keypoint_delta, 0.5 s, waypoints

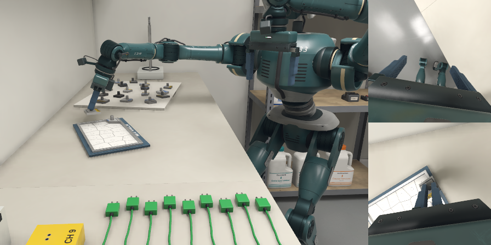R -328 315 1141, -40 92 -5, -14 0 99, 11. L 228 165 877, 0 100 0, -75 0 66, 110. Base. Camera 391, 0 31 95, 100 0 0

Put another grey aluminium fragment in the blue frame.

R490520468496500516501500495 L500500500 B500500500
